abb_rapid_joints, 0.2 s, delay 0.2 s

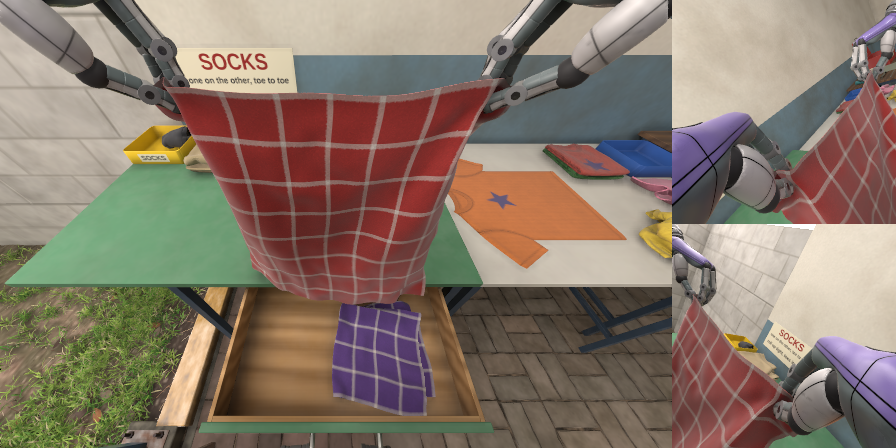R joints 93 71 -21 131 99 -69 25, 413 -157 1201, 23 37 -90, 72 56 41, 0, tips 17 48 121, 22 56 126, 4 53 125, -13 49 122. L joints 87 65 -12 130 97 -75 23, 415 162 1201, 22 -37 -90, -71 57 -41, 0, tips 15 -46 122, 22 -55 126, 3 -49 124, -13 -47 122. Torso joints 405. Base. Head 0 48. Camera 174 0 1284, 67 0 -74, 0 -100 0
T_ROB_R: MoveAbsJ [93.0,70.6,-21.4,130.9,98.5,-68.8,24.6], vmax, fine, tool0;
T_ROB_R: g_MoveTo 0.0;
T_ROB_R: Set_thumb [16.5,47.8,121.5];
T_ROB_R: Set_index [22.1,55.9,125.8];
T_ROB_R: Set_middle [4.4,53.2,124.6];
T_ROB_R: Set_ring [-12.8,49.4,121.5];
T_ROB_L: MoveAbsJ [86.7,64.7,-12.2,129.6,96.9,-75.5,23.3], vmax, fine, tool0;
T_ROB_L: g_MoveTo 0.0;
T_ROB_L: Set_thumb [14.6,-46.1,121.7];
T_ROB_L: Set_index [21.8,-54.8,125.9];
T_ROB_L: Set_middle [2.9,-49.4,123.7];
T_ROB_L: Set_ring [-12.5,-47.4,121.8];
Set_torso [405.4];
Set_base [0.0,0.0,0.0];
Set_head [0.0,48.0];

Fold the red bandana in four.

T_ROB_R: MoveAbsJ [84.6,76.1,-22.7,133.7,95.9,-58.4,21.6], vmax, fine, tool0;
T_ROB_R: Set_thumb [18.5,66.7,111.6];
T_ROB_R: Set_index [19.8,39.0,118.6];
T_ROB_R: Set_middle [4.6,46.7,121.2];
T_ROB_R: Set_ring [-12.8,49.4,121.6];
T_ROB_L: MoveAbsJ [74.7,67.5,-8.7,132.5,93.5,-67.7,20.0], vmax, fine, tool0;
T_ROB_L: Set_thumb [19.7,-75.3,104.2];
T_ROB_L: Set_index [19.0,-30.3,113.6];
T_ROB_L: Set_middle [4.6,-42.0,119.6];
T_ROB_L: Set_ring [-12.5,-48.0,121.8];
Set_torso [403.9];
Set_head [0.0,47.8];
